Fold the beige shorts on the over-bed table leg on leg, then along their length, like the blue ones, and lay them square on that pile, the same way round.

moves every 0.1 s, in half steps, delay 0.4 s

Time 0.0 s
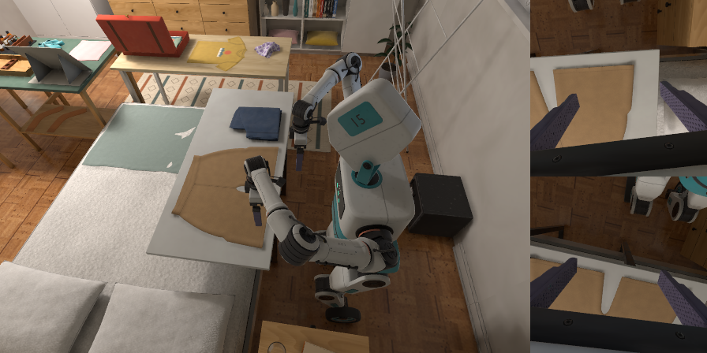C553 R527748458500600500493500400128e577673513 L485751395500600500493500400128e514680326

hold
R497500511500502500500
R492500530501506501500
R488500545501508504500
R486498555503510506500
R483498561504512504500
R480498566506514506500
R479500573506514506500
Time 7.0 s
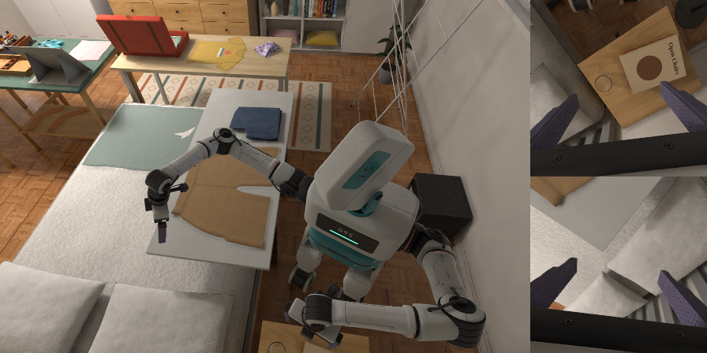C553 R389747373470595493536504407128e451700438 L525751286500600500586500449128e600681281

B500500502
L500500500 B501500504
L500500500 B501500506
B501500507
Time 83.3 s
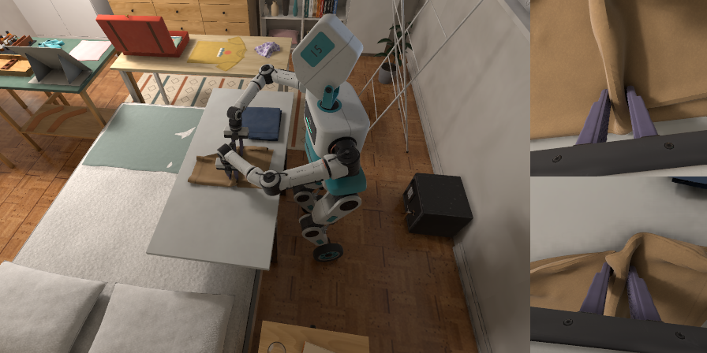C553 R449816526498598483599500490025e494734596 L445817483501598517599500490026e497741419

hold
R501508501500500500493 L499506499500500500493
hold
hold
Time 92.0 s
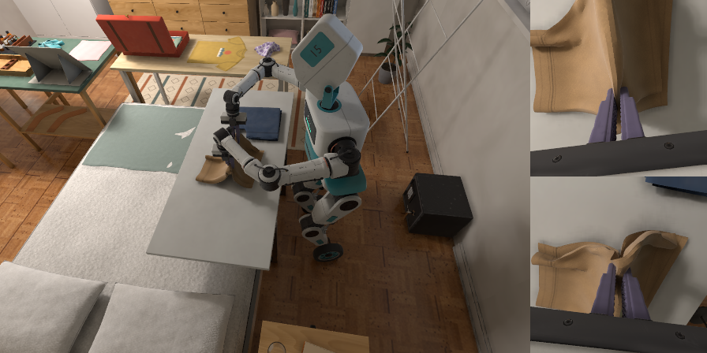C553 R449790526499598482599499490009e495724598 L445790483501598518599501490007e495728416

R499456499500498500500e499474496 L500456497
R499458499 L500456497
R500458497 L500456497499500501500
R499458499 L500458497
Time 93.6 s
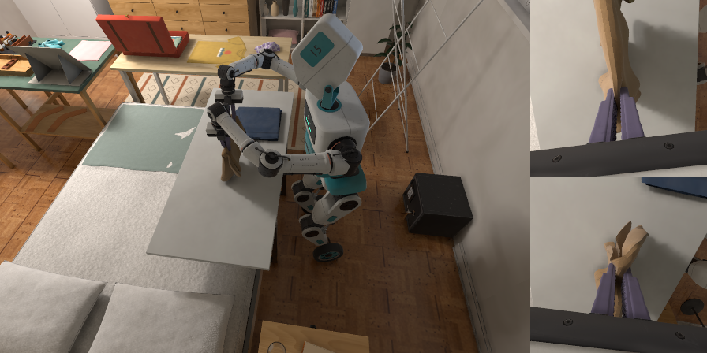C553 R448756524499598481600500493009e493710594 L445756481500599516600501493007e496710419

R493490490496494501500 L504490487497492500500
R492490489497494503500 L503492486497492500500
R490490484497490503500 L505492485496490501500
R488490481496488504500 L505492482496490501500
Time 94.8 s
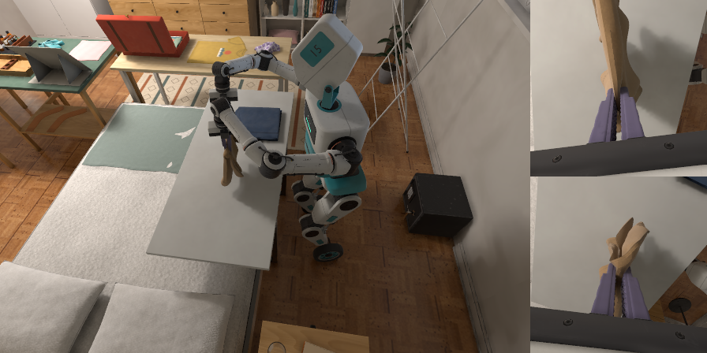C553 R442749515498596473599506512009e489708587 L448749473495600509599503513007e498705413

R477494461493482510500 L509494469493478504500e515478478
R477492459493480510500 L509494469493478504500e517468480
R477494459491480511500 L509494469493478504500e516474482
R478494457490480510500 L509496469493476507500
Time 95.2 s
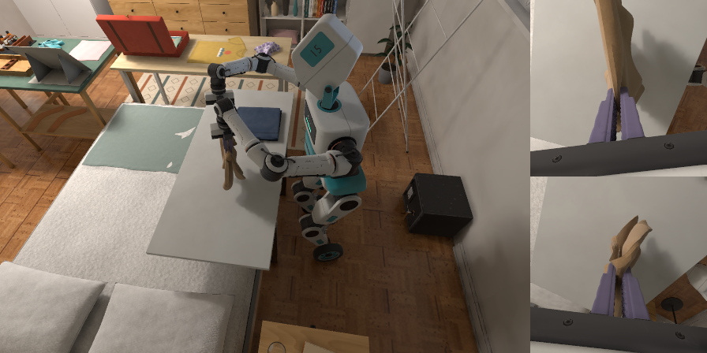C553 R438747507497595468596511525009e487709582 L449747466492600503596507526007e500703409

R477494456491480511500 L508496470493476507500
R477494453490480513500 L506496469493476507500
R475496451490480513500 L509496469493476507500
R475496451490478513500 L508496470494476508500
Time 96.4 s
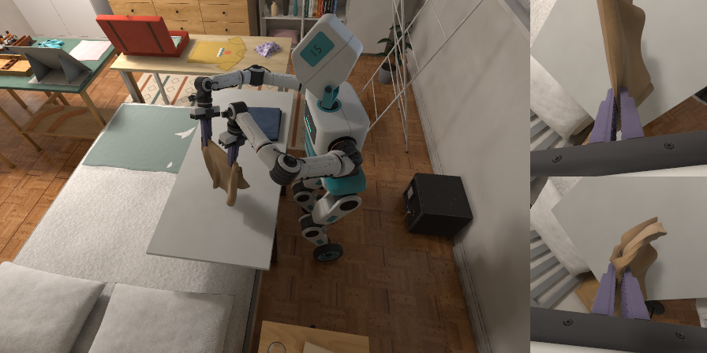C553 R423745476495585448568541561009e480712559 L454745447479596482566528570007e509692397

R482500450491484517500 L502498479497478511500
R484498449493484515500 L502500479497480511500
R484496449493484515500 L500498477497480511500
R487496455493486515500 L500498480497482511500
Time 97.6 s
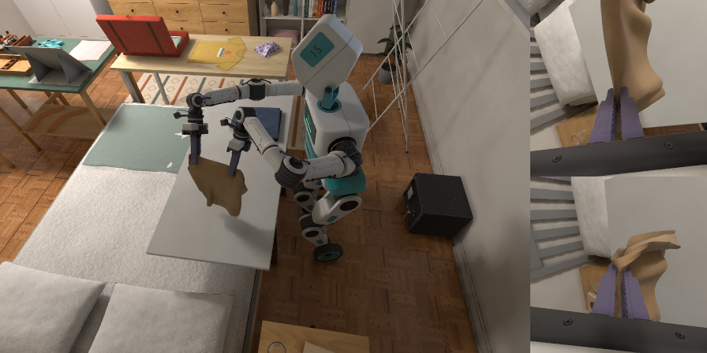C553 R414744450493575435532564570008e481712533 L454744435470589467528542586007e513690392

hold
hold
hold
hold
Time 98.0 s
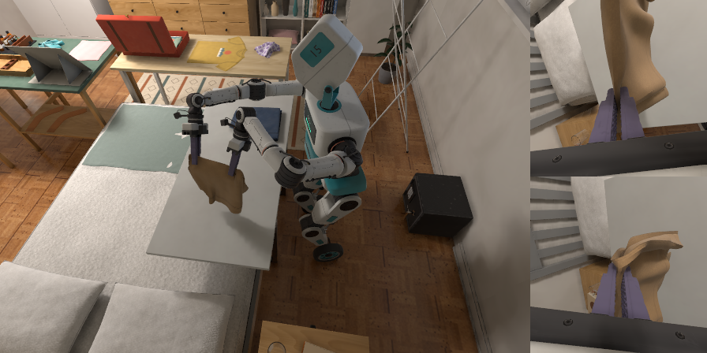C553 R414744450493575435532564570008e481712533 L454744435470589467528542586007e513690392

hold
hold
hold
B500500501
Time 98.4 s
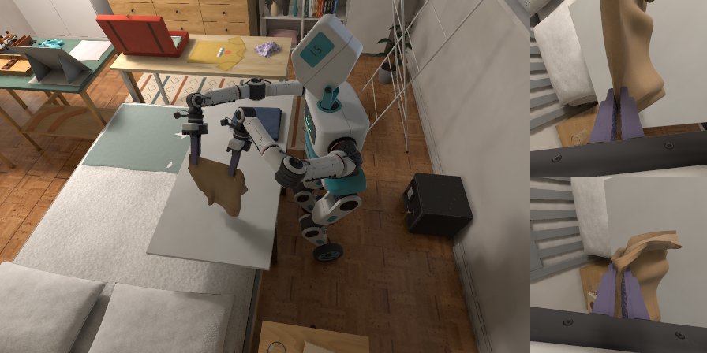C553 R414744450493575435532564570008e481712533 L454744435470589467528542586007e513690393

B500500506
B500500513
B500500521
B500500528
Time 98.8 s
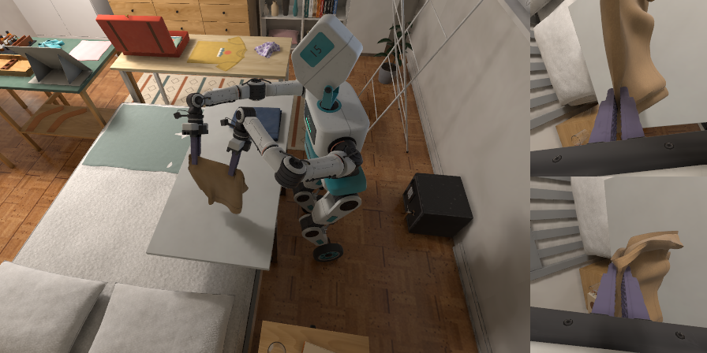C553 R414744450493575435532564570008e481712533 L454744435470589467528542586007e513690393

R500500497 B500500536
B500500543
R501498499 B500500549
L501498499 B500500554
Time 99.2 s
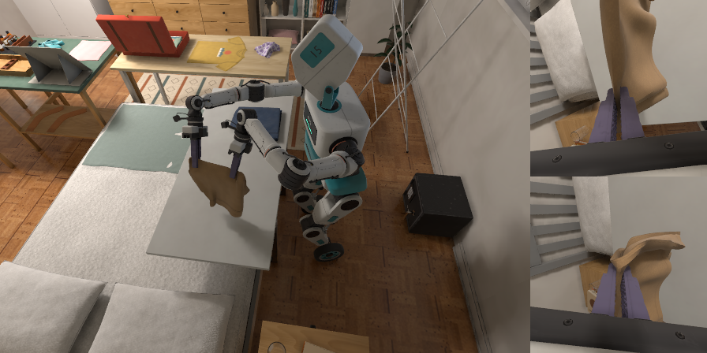C553 R416744444495575434530564571008e480712529 L457744430471589465525542587007e517690390

R500498500 L501498499 B500500560
B500500565
B500500570
L503498500 B500500573
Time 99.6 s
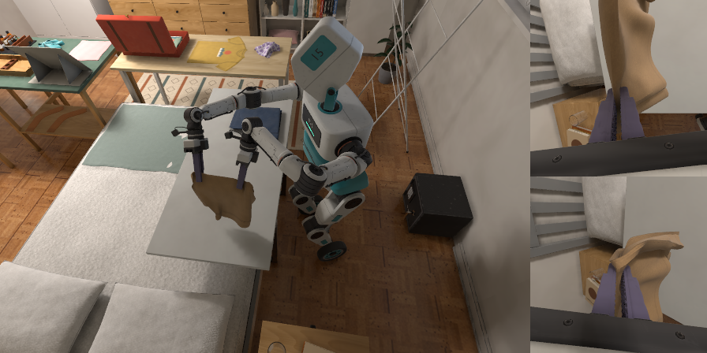C553 R424745423504575434520564574008e476712516 L466745415476589462514542590007e530690383

R500500497 B500500576
B500500579
R500498500 B500500580
B500500581
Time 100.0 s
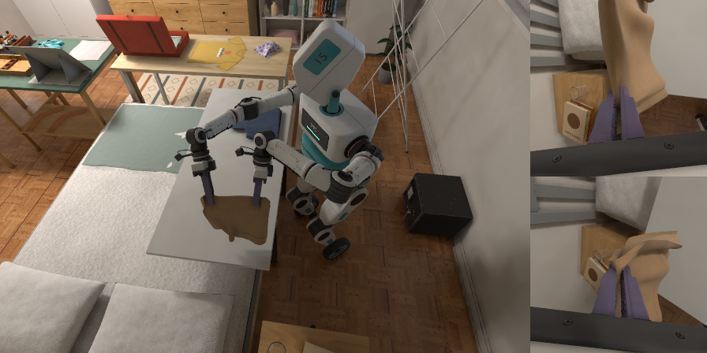C553 R441744394517575436505564577007e473712496 L483744395484589458495542591007e553690376

B500500581
B500500581
B500500579
B500500577
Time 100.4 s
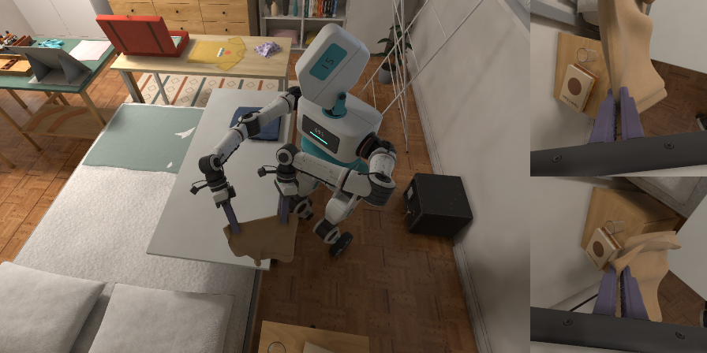C553 R469745364532575442487564576007e476712470 L510744375494589455474542587007e582690374

B500500574
B500500571
B500500567
B500500562
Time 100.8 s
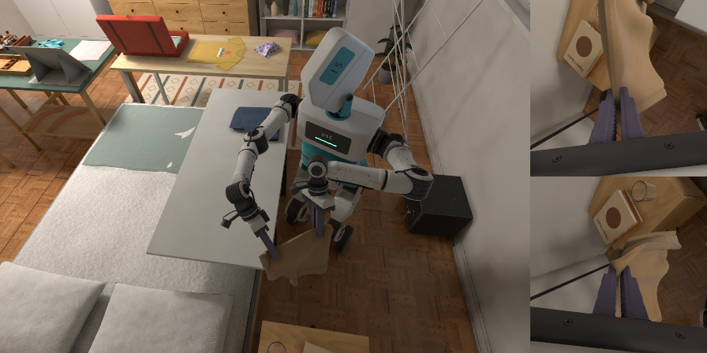C553 R504744341545575452468564570007e484712446 L541744362505589455453542578007e611690379

B500500556
R497498500 L499500501 B500500551
B500500545
B500500538
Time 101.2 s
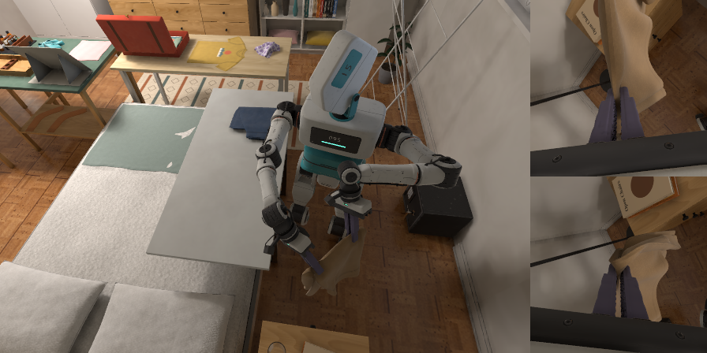C553 R539744329554575463453564561007e496712427 L571744358515589458437542565007e635690390

R497500500 B500500530
L499498501 B500500523
B500500516
R497498500 L497498500 B500500509
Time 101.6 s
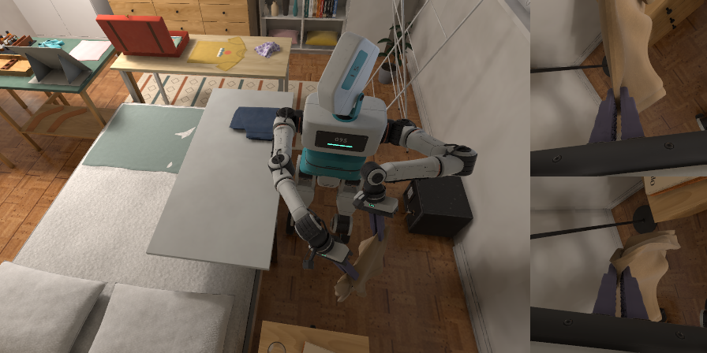C553 R566744325560575472444564553007e508712415 L592745359522589461427542554007e651690401

B496500503
B483500500
B468500499
B457500500
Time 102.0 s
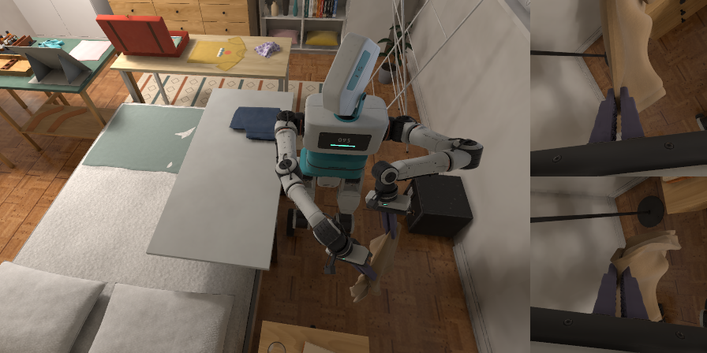C553 R578745325561575477440564549007e514712410 L602745360525589462423542549007e657690407

B455500500
B462500500
B476500500
hold
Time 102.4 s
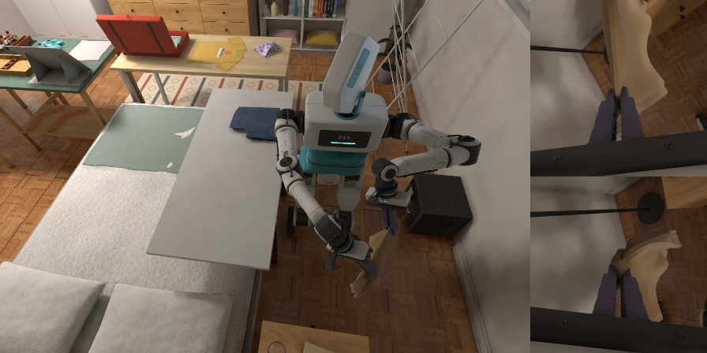C553 R579745331562575477440564549007e514712417 L603745367525589463423542548007e658690414

hold
B501500500
B498500500
B496500500
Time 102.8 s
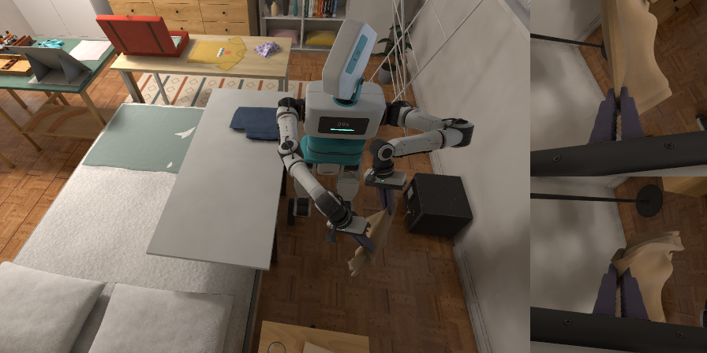C553 R581744349562575477440564548007e516712433 L605744384525589462423542548007e660690430

B495500500
B495500500
B494500500
B493500500
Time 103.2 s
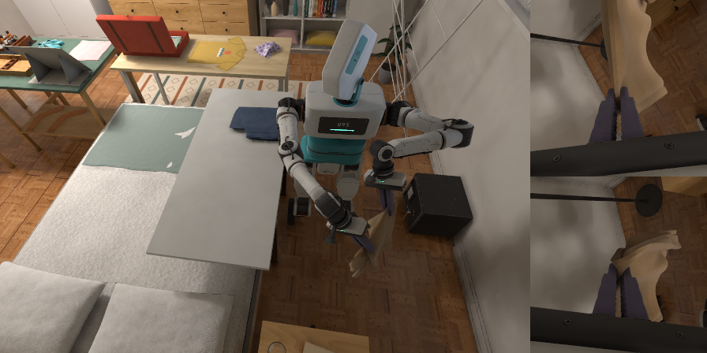C553 R581745349562575477440564548007e516712433 L605745384525589463423542548007e660690431

B492500500
B492500500
B492500500
B491500500
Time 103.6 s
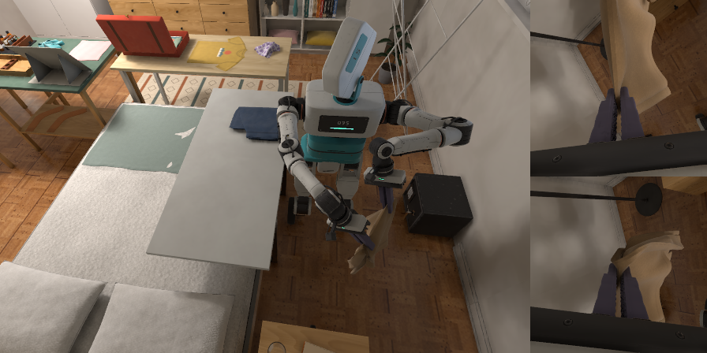C553 R581744351562575477440564548007e516712435 L605745386525589463423542548007e660690433

B490500500
B490500500
B490500501
R499500499 B490500501
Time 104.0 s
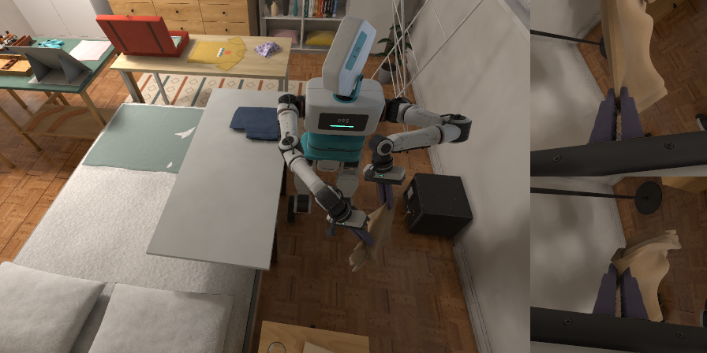C553 R582744355562575477440564548007e517712439 L606744390525589463423542548007e661690436

B490500500
B490500499
B489500500
B489500500
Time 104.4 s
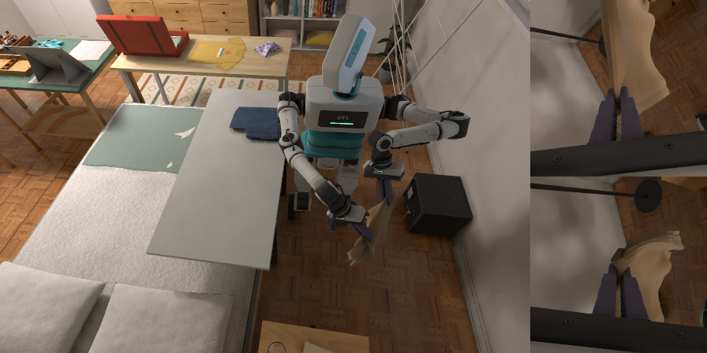C553 R583744359562575477440564548007e517712443 L606744394525589463423542548007e661690441

B490500500
B490500500
B491500500
B491500500
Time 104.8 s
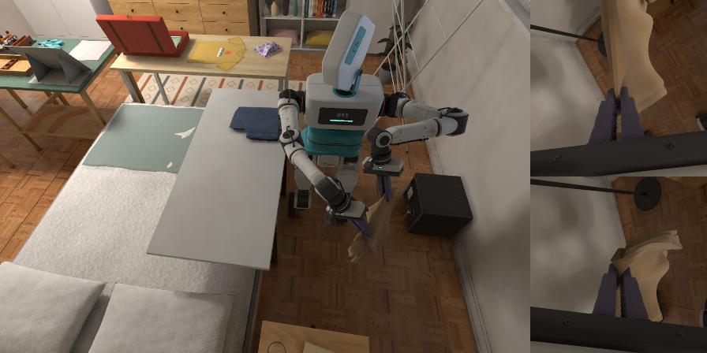C553 R583745363562575477440564548007e518712448 L607744399525589463423542548007e662690445

B491500500
B492500500
B493500500
B493500500
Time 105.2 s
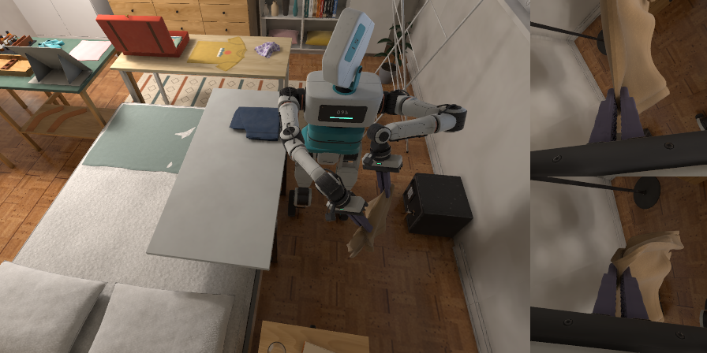C553 R583744368562575477440564548007e519712452 L607744403525589463423542548007e662690450

B494500500
B495500500
B496500500
B496500500
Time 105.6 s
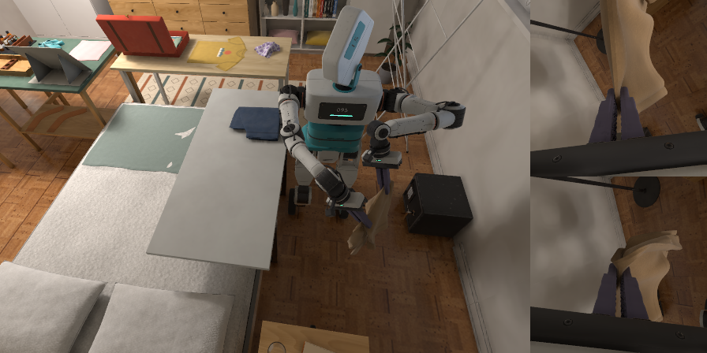C553 R584744372562575477440564548007e519712456 L608744407525589463423542548007e663690453

hold
B498500500
hold
hold
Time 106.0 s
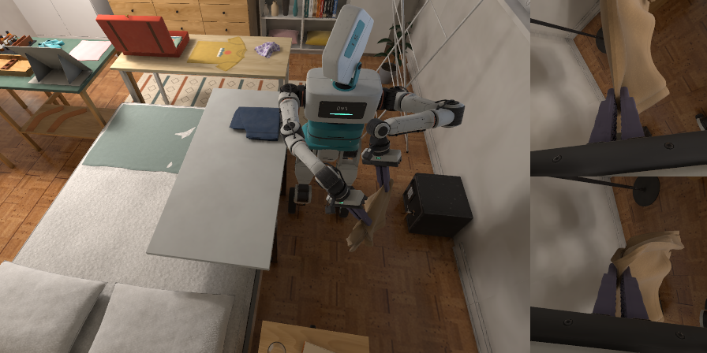C553 R584744374562575477440564548007e519712458 L608744409525589463423542548007e663690456

hold
hold
hold
hold
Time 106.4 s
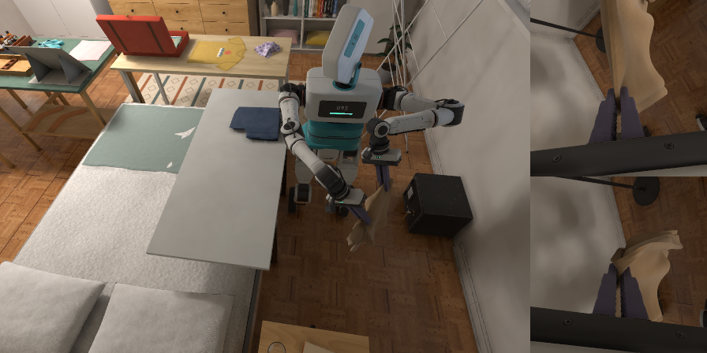C553 R584744375562575477440564548007e519712459 L608744410525589463423542548007e663690457

hold
hold
hold
hold
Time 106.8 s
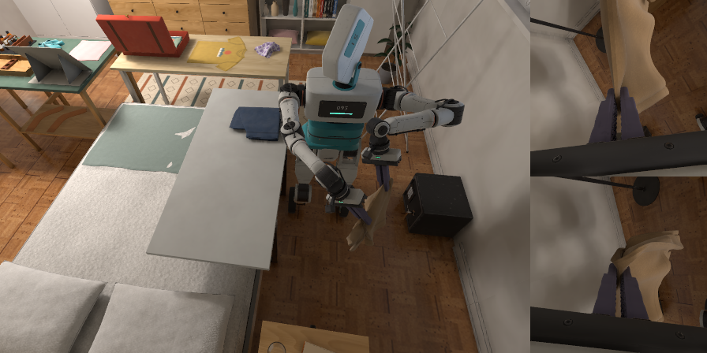C553 R584744375562575477440564548007e519712459 L608744410525589463423542548007e663690457

hold
hold
hold
hold
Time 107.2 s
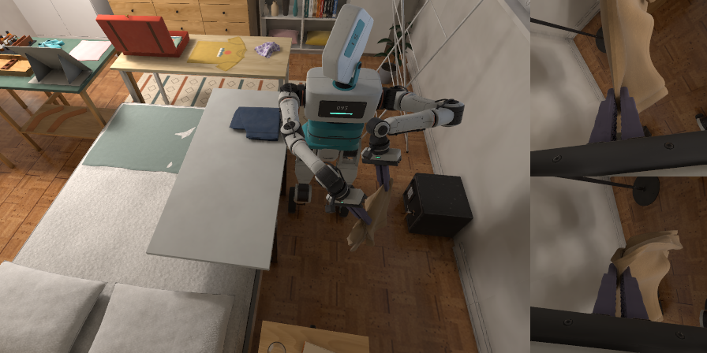C553 R584744375562575477440564548007e519712459 L608744410525589463423542548007e663690457

hold
hold
hold
hold
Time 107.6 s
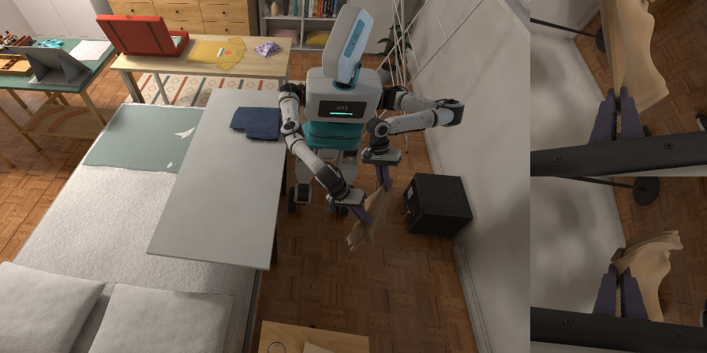C553 R584744375562575477440564548007e519712459 L608744410525589463423542548007e663690457

hold
hold
B500500499
B500500492
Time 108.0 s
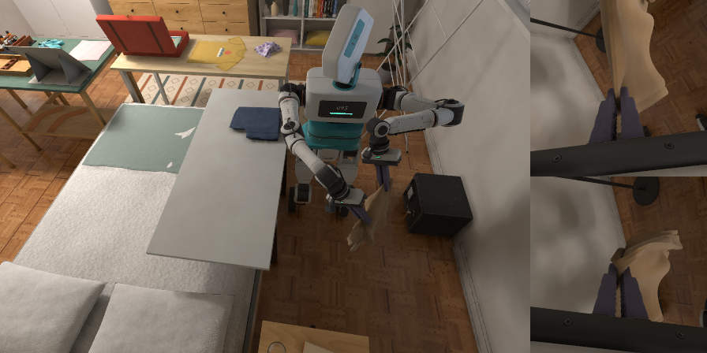C553 R584744375562575477440564548007e519712459 L608744410525589463423542548007e663690457

B500500481
L497500500 B500500469
R496500501 B500500458
B500500448
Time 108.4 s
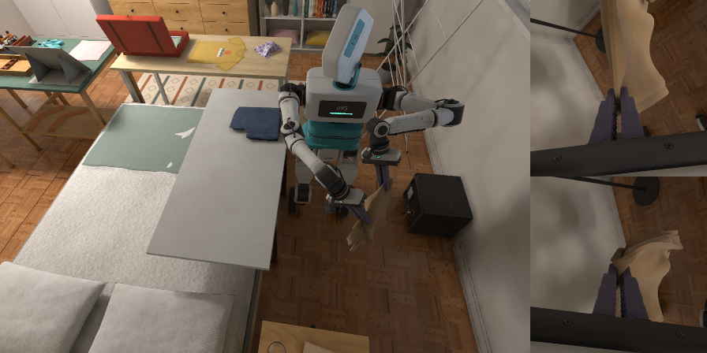C553 R584744375562575477440564549007e519712459 L608744410525589462423542548007e663690457

R497500500 L499498501 B500500440
R497498500 L499498501 B500500434
L499498501 B500500429
L499498501 B500500426
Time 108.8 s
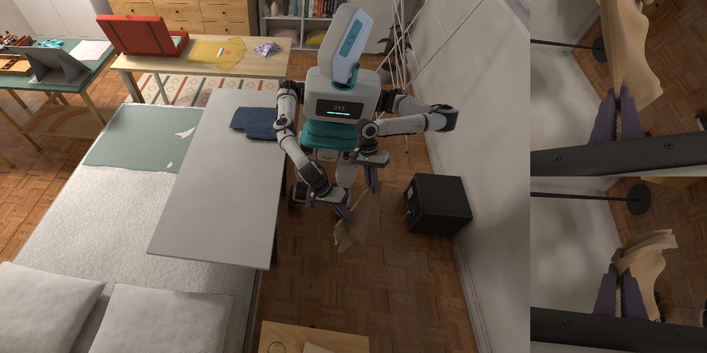C553 R566745376559575470446564555007e512712465 L593745408521589460429542556007e655690450

B500500425
B500500425
B500500428
B500500433
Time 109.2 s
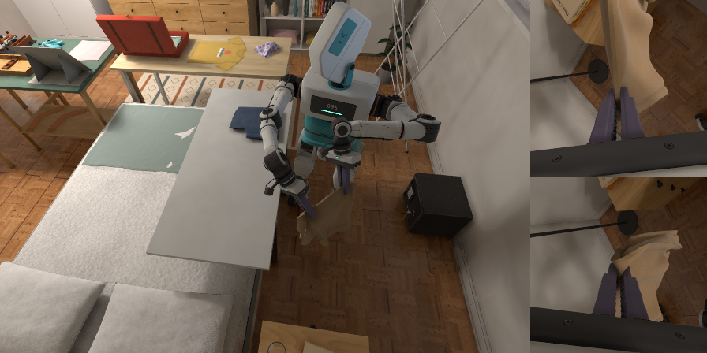C553 R531745383551575459458564565007e497712481 L565745408512589457442542570007e635690437

B500500440
B500500448
B500500457
R501500499 B500500467
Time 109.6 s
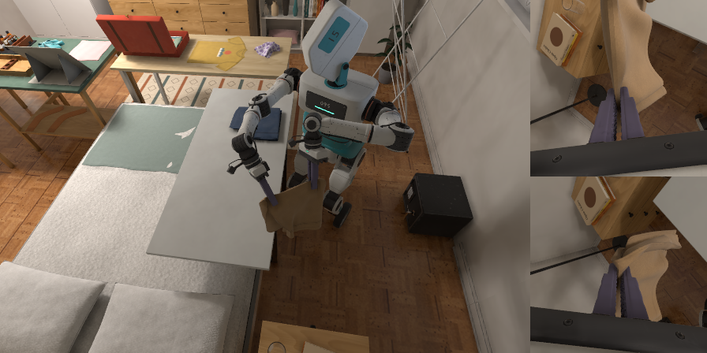C553 R496744399541575448474564572007e486712502 L535745416502589455459542581007e609690427

L503498500 B500500478
R503498497 L504500499
R503498497 B498500502
B495500512
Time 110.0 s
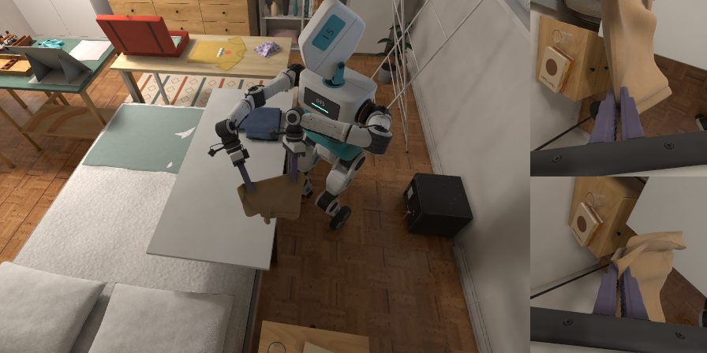C553 R475744413532575443485564575007e480712518 L516744424495589455472542586007e589690425

L503498500 B490500521
R503498500 B485500531
B481499539
L503498500 B478499547
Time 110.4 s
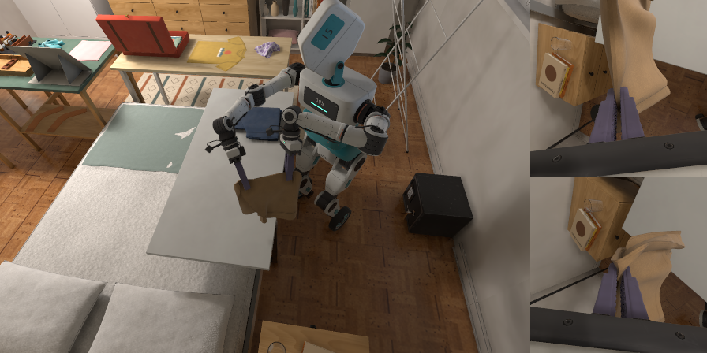C553 R473745415531575442487564576007e480712522 L515745426494589455474542587007e586690424

L503498500 B475499555
R501498499 B471498561
B468498567
B467498571
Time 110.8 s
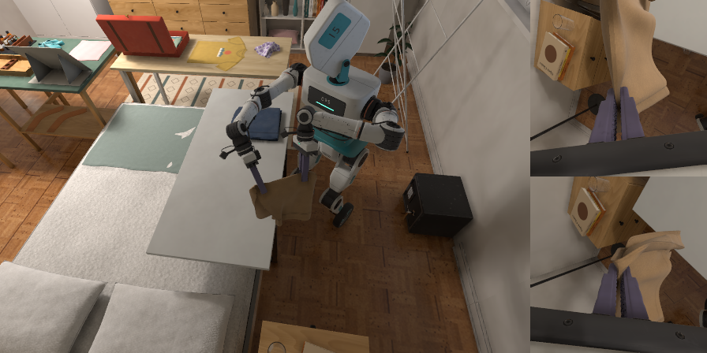C553 R493744409537575446479564574007e487712517 L532745424499589455465542584007e601690429

R500498500 B465498575
B464497577
B463497579
B464497579
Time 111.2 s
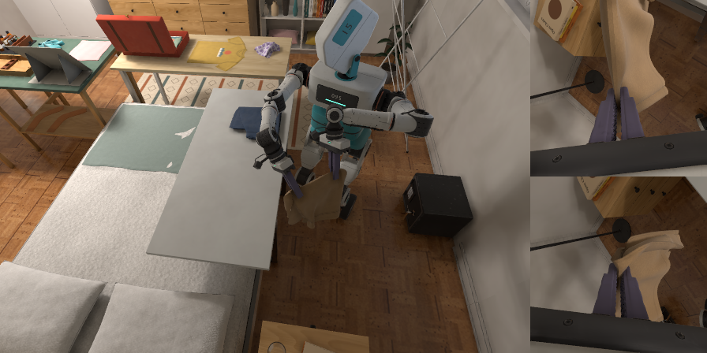C553 R530744404547575454465564569007e503712509 L566745427508589456449542575007e631690444

B464497577
B465498575
B467498571
B469498567
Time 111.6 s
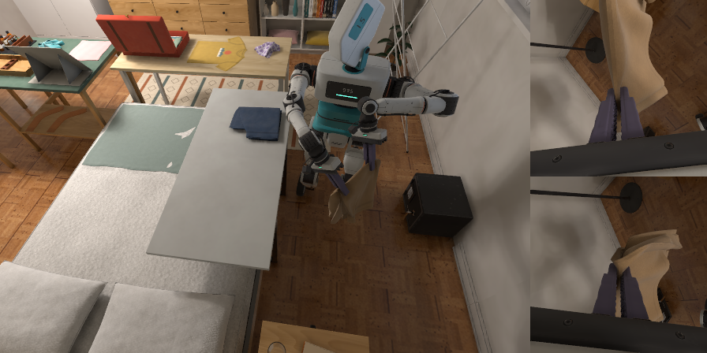C553 R575744408557575467449564558007e523712503 L605745438518589459433542561007e663690471

B471498561
R497500500 B474499555
B478499548
R497500497 B482499540
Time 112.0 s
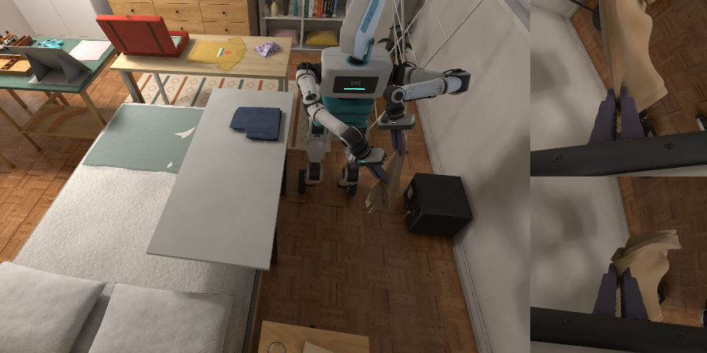C553 R616744421563576480437564545007e545712502 L638745458527589464421542544007e688690503

R497500497 B486499531
B490500521
R497500497 L497500500 B494500512
R496500499 L496500499 B496500504
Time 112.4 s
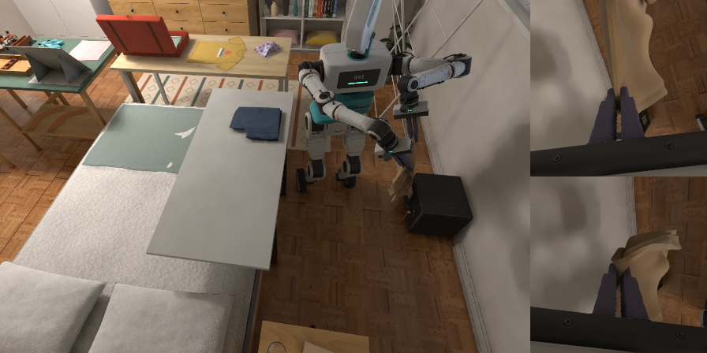C553 R643744437565575491431564534007e559712505 L658744476532589469414542531007e701690531

R496500499 B488500500
B473500499
B458500500
B449500500
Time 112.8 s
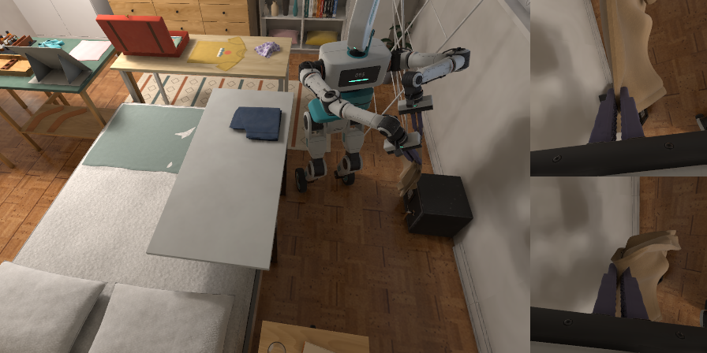C553 R651744443565575495429564530007e566712507 L664745483534589471413542526007e705690543

L500496503 B446500500
B448500500
B456500500
B468500500
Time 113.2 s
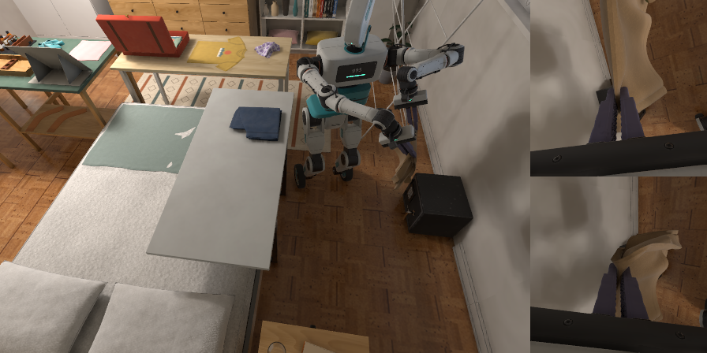C553 R648745456566575495429564531007e563712517 L662745496534589471413542526007e703690553

B484500500
B497500498
B503500492
B503500484
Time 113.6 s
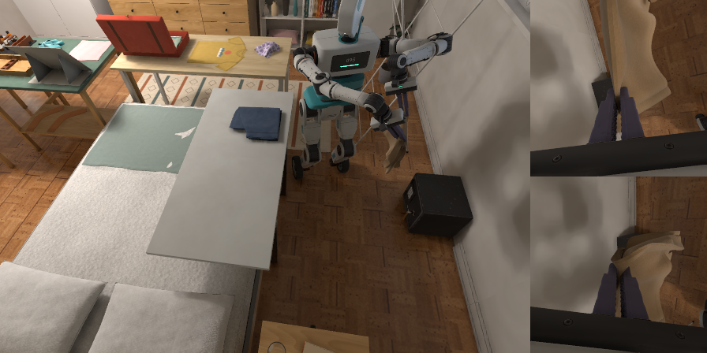C553 R645744478566575494429564530007e560712539 L658744518534589470413542526007e699690575

B502500476
B501500468
B501500460
R497500500 L497498500 B502500453
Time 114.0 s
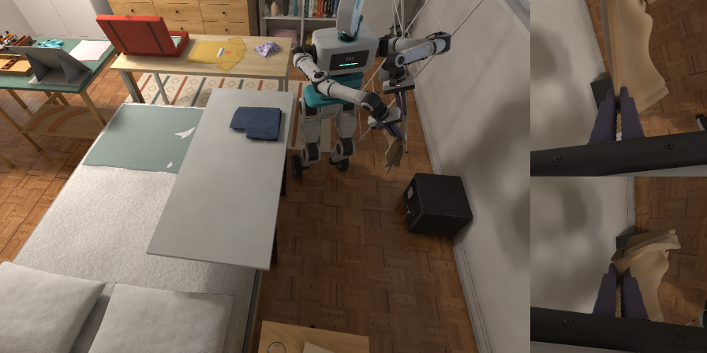C553 R642745478565575493430564532007e558712544 L656745518534589470413542527007e698690578

L497498500 B503500447
R496500499 B503500442
B503500436
B503500431
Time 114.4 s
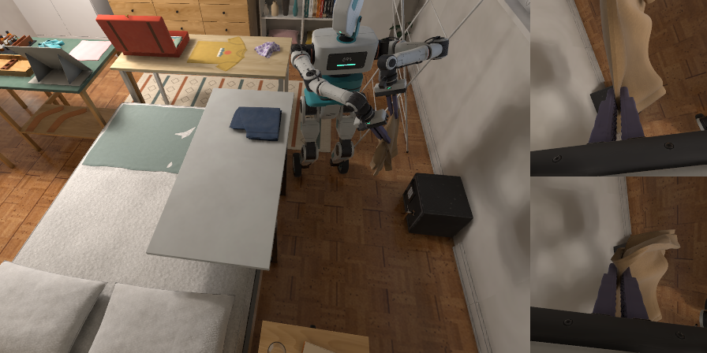C553 R624744474564575486434564539007e549712547 L643745512530589467417542536007e692690568

L499498501 B504500427
B504499424
B505499422
R499498501500502500500 B505500421
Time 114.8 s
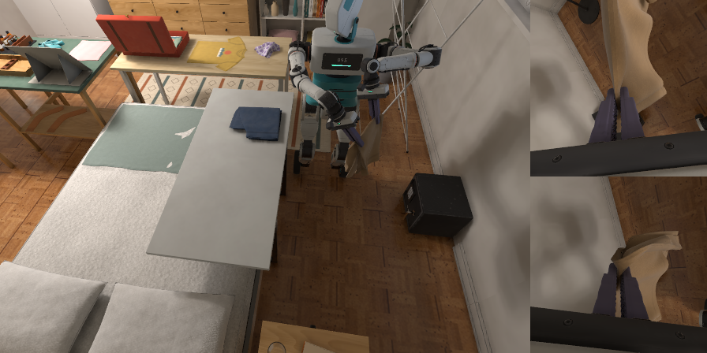C553 R592745470561575474442564551007e533712556 L618745504524589462425542551007e677690551

B504500420
B504500419
B504500420
L499500501 B505500422
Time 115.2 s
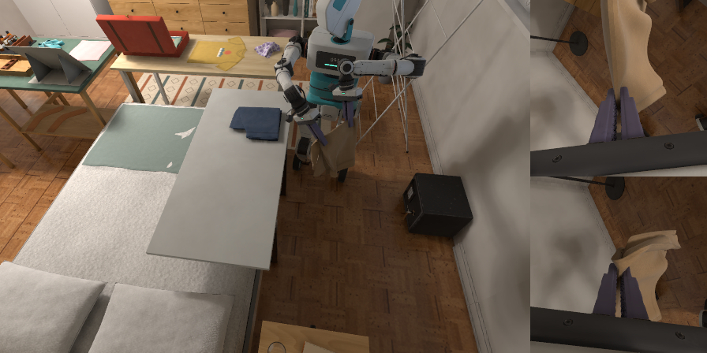C553 R552744474553575461456564563007e515712571 L585744501514589457439542567007e654690533

B505499424
B504499427
L501498501 B503500432
B503500437
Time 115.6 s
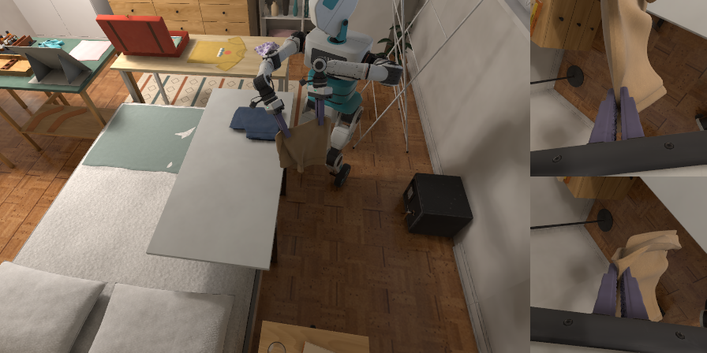C553 R513744489541575449473564572007e500713592 L551744507503589455458542580007e626690520

B503500442
B503500447
R500500500 B503500454
R501498499 B503500461
